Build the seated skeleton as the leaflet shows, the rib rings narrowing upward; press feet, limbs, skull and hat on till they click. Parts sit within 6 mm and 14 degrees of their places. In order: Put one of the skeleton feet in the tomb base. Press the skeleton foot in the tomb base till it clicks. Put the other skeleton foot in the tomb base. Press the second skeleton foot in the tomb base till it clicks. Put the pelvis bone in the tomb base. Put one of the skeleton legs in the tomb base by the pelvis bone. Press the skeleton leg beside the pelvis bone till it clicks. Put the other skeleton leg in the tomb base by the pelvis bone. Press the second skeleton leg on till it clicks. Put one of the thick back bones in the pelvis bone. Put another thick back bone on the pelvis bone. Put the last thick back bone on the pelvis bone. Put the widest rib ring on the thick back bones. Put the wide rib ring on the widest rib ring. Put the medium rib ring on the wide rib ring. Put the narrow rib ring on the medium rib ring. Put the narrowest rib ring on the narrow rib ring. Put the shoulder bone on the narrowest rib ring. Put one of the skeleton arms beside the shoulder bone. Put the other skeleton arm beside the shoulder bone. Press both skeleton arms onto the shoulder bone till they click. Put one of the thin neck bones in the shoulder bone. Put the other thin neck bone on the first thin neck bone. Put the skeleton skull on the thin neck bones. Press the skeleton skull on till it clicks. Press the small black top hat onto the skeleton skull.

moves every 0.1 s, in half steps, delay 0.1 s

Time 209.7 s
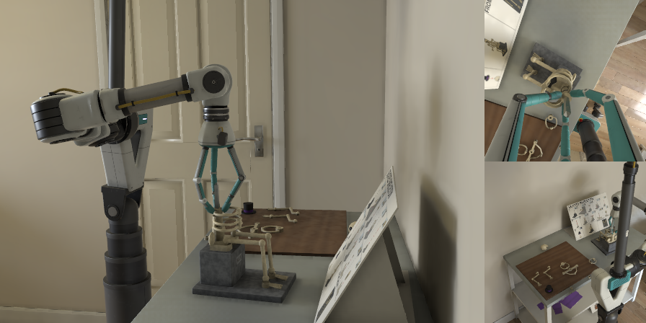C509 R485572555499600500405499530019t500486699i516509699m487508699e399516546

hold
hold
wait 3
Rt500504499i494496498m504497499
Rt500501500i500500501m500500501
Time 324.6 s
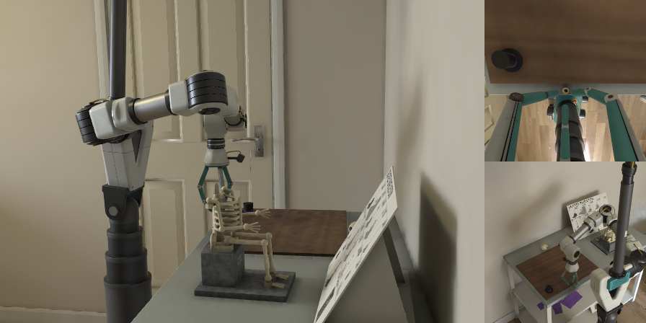C509 R477605684500600499436500423031t500478700i519511699m481511699e477506600

hold
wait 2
R499514501
R499528501
R499542501
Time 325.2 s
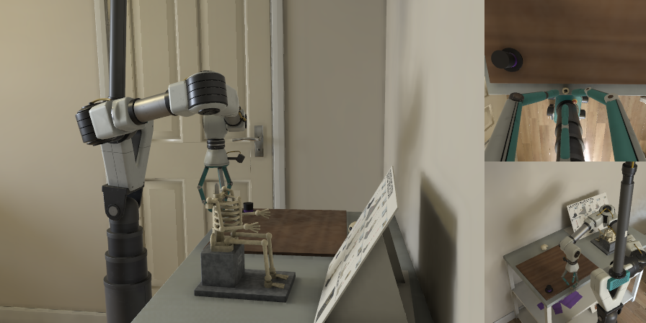C509 R477605684500600500436500423031t500478700i519511699m481511699e477506600

R499546501e507520505
R497544503e507522505
R497536503
R497522503
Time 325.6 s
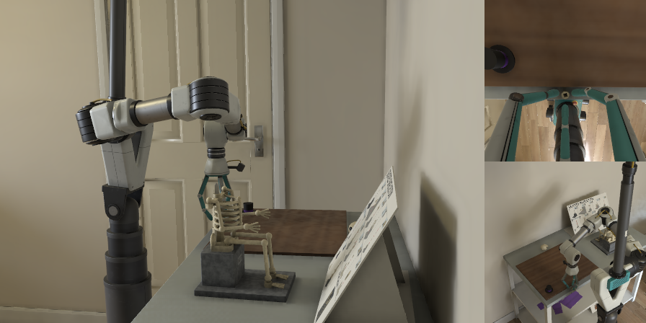C509 R477613684500600500436500423031t500478700i519511699m481511699e478510601

R499510501
hold
hold
Rt500504500i497498500m504498500
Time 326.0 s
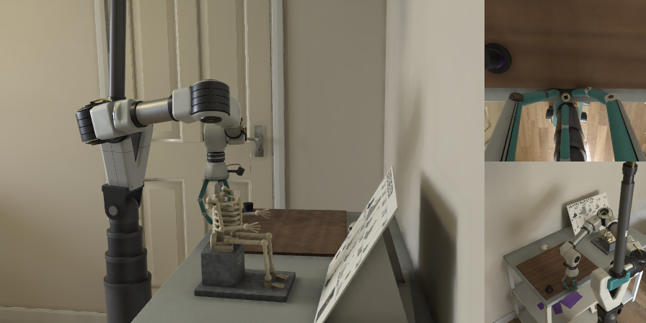C509 R477616684500600500436500423031t500479699i519511699m481511699e479512601

hold
Rt500504500
Rt500505500i497498500m504498500
Ri497498500m504498500
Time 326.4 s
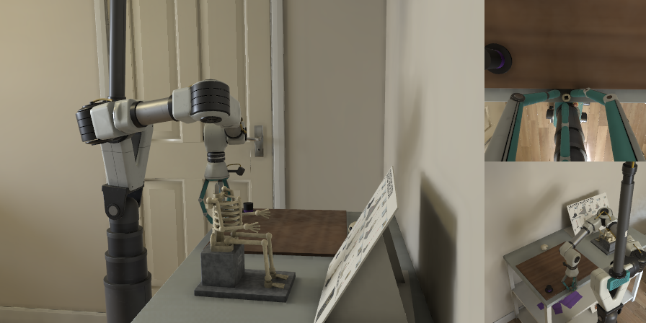C509 R477616684501600500436501423023t500482699i516510699m485508699e479512601

Rt500505500
Rt500505500i497498500m499500500
Rt500505500i497498500
Rt500505500m499500500
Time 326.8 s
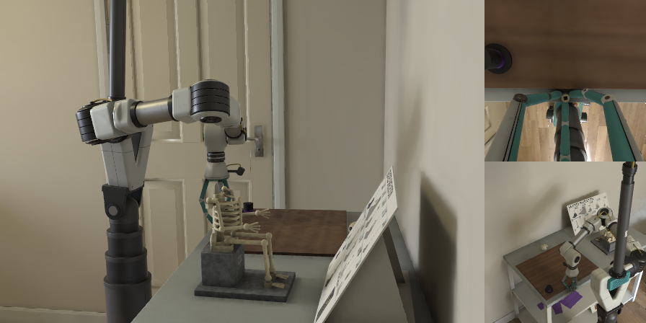C509 R477616684501600500436501423017t500485699i513508699m487507699e479512601

Rt500505500i497498500
Rt500503499i497498499m505498499
Rt500507497i491495497m510495497
Rt500508497i491494496m511494496
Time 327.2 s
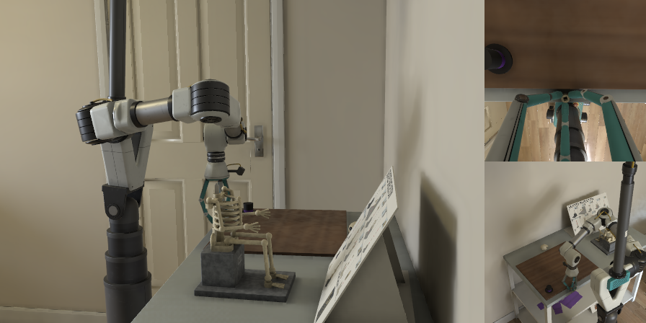C509 R477616684501600500436501423015t500487700i512507699m487507699e479512601

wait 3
R497500500
R499498501
R499494501
R499488501
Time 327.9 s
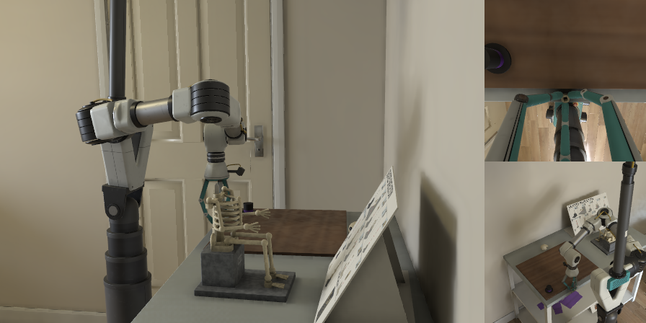C509 R477616684500600500436500423013t500488699i511506699m487507699e479512601

R499480501
R497462497
R499442487500502500500
R503426458500504500500
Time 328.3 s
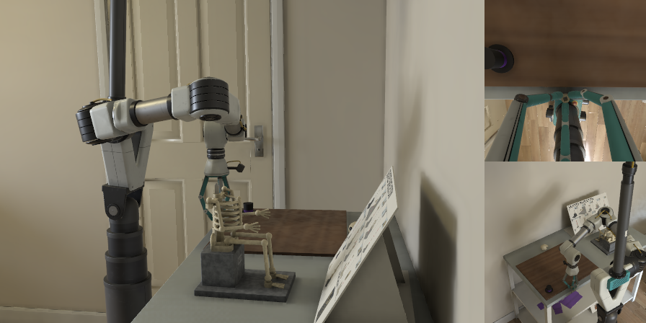C509 R477612684500600500436500423013t500488699i511506699m488507699e478510601

R503420425500506500500
R504424398500508500500
R504432384500508500500e402474383
R506438377499510501500e392478384
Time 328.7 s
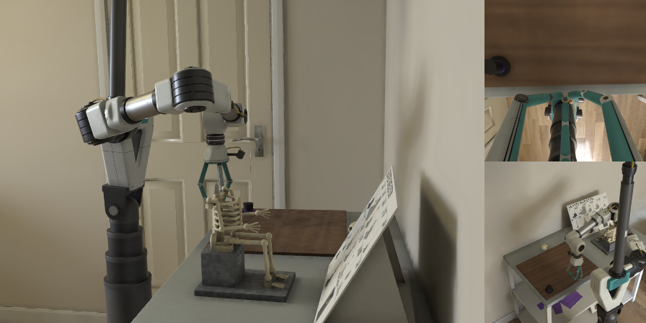C509 R478599670501600500433500425013t500488699i511506699m488507699e469504588

R506440377499510501500i491496497m509493497
R506438377499510501500
R506440377497508500500
R506438377497510500500
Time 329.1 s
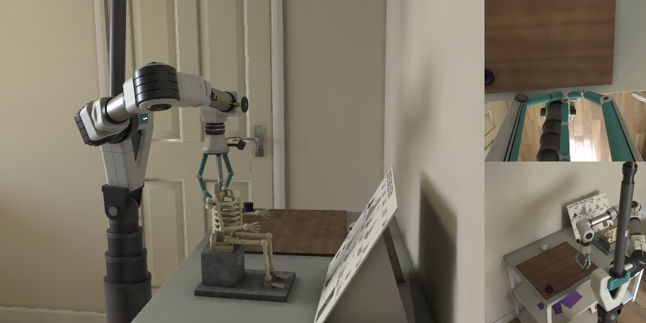C509 R479588648500600500429501429013t500488699i511507699m487507699e450501569

R506440377497510500500e384508432
R506438377500510500500e384506445
R506438377500510500500e390514451
R506438377499510501500t500506498i492494497m510495496e400516460
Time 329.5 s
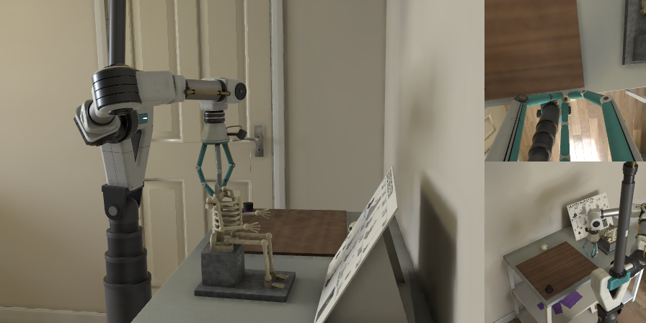C509 R480578626501600501425501434013t500488699i511507699m487507699e430502556

R506438377497510500500
R506440377497510500500
R506438377497510500500
R506438377499510501500
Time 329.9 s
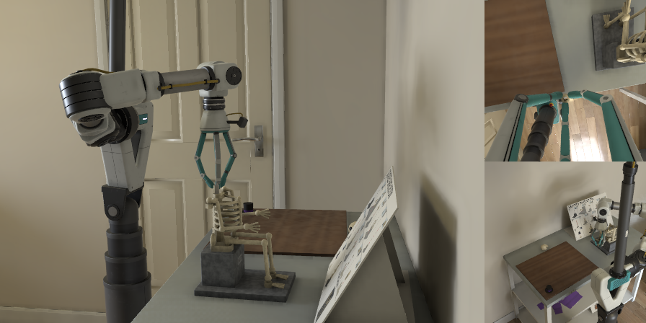C509 R482568604501600500421501438013t500488699i511506699m488507699e414505550

R508438379500510500500e448508490
R506440377499510499500
R505438378497510500500
R505438378497510500500
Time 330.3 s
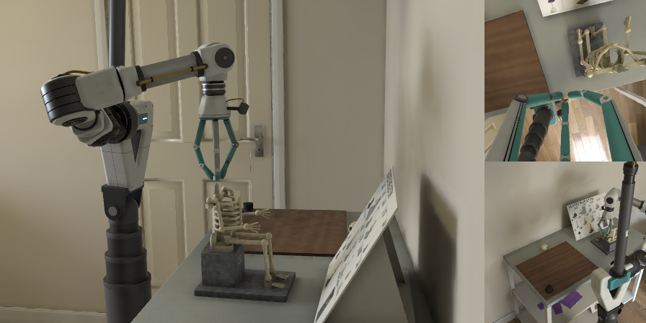C509 R483557582501600501418501443013t500488699i511506699m488507699e404507548

R508440379497510500500
R506448380497508500500
R506460388497508500500e496494501
R503492422e494500500
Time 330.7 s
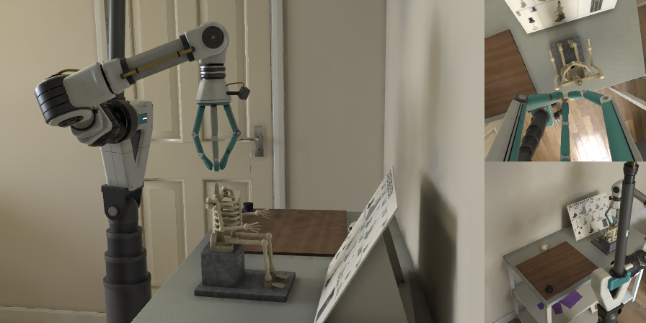C509 R485548561501600501415501448013t500488699i511506699m488507699e402506548

R501520456e490506498
R500526484e489512496
Rm508494497
hold
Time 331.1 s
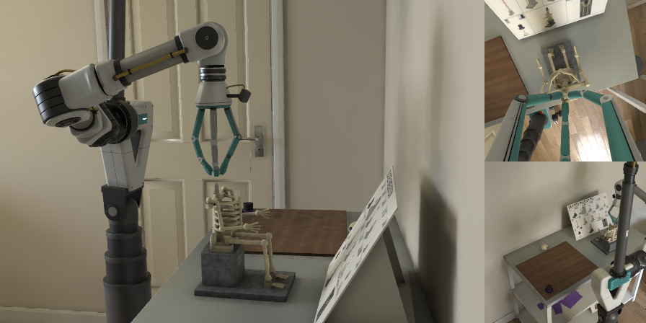C509 R485550552501600500414500449013t500488699i511506699m488507699e401507548

hold
R498498504500502500500
hold
hold
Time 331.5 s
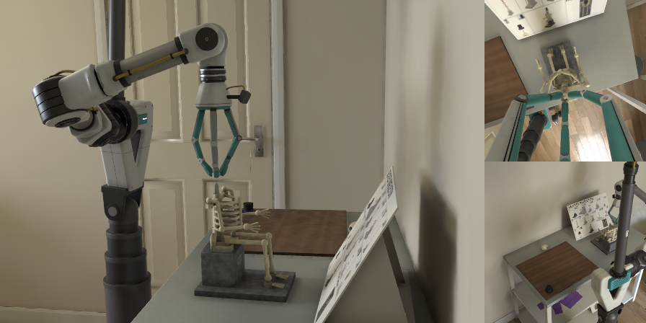C509 R485550552501600500414500450013t500488699i511506699m487507699e401507548

R498498504
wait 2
R498504504500502500500
R500512506500504500500
R500516506
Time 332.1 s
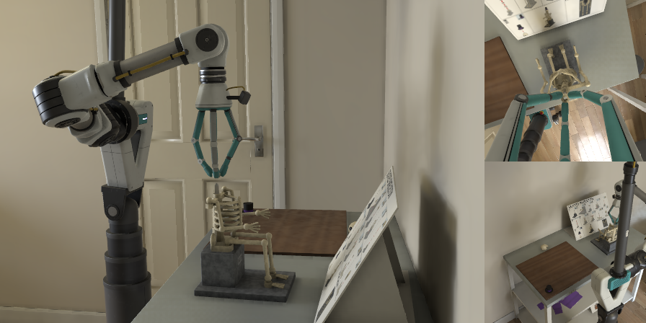C509 R485551552501600500413500450013t500488699i511506699m487507699e400507548

R498516504
R497514503
R497518503
R498520504
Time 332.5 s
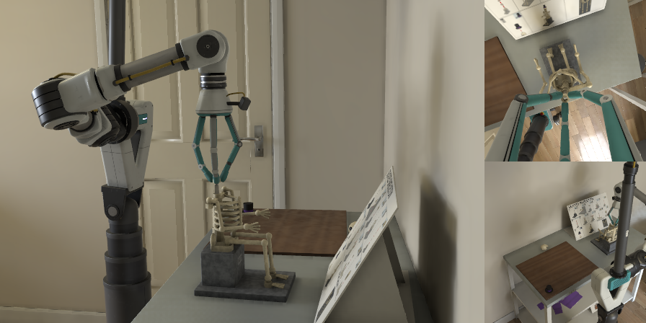C509 R485555552500600500413500452013t500488699i511506699m487507699e400509547

R500522503
R500522503
R498520504
R498514504
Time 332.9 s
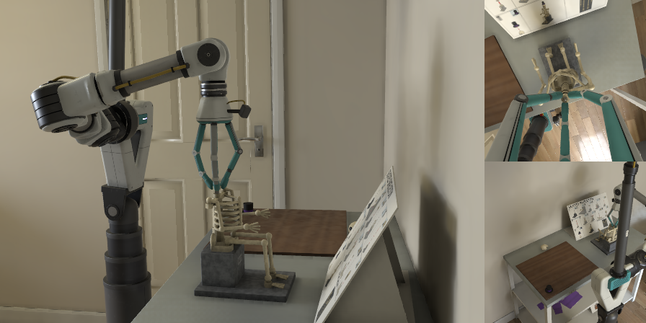C509 R485559552500600500413500452013t500488699i511506699m487507699e399510547

hold
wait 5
Rt500503499i496498498m505497498
Rt500499500i500500501m500500501
Ri501500500m499500500
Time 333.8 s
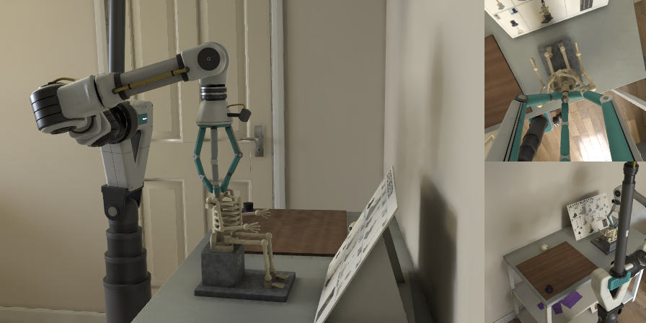C509 R485560552500600500413500452013t500487699i511506699m487507699e399511547

Rt500499500i501501500m498501500
Rt500498500i502501499m498501499
Rt500497500i502501500m498501500
Rt500495500i503502500m497502500
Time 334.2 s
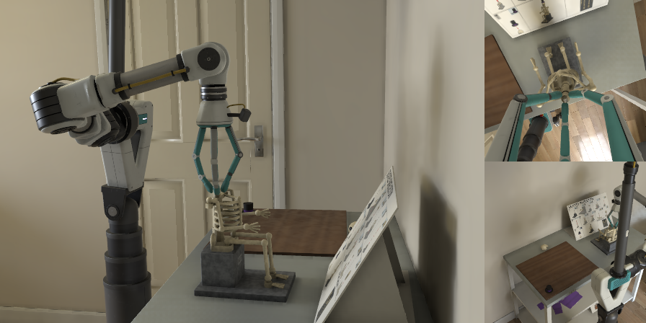C509 R485560552500600500413500452018t500486699i513508699m485508699e399511547

Ri503502500
Rt500497500i503502500
hold
hold
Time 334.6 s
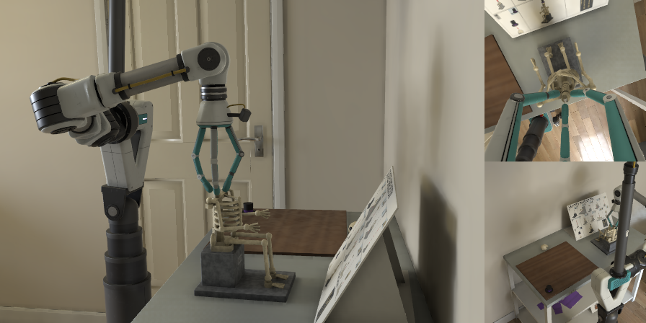C509 R485560553500600500413500452027t500480699i517510699m483510699e399511547

hold
R497472503t500494500i506503500m494504500
R501448507499502499500t500488500i510506500m490507500
R517432525497508497500t500487500i511507500m489507500
R537438548493514495500
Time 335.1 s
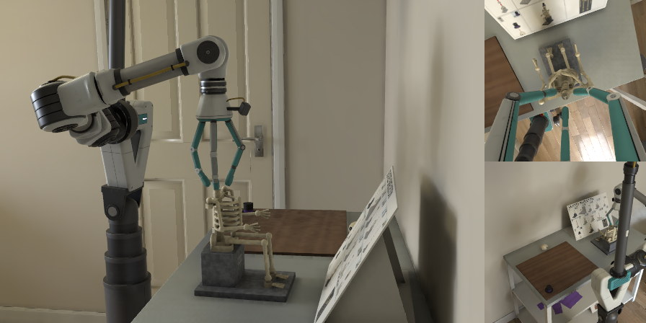C509 R485555553501600500412501452045t500471699i525514699m475515699e399510547

R559472570490520495500e553464515
R574508587488524495500e564466518
R580534597489526494500
R583542600489526491500
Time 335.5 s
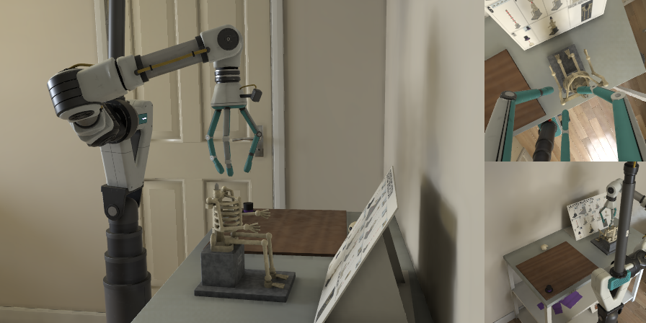C509 R496552564503600494407501463056t500465699i530518699m470517699e408503550

R583544600489528491500
R582544599488528489500
R582544599489528488500
R582544599489530488500e594486546
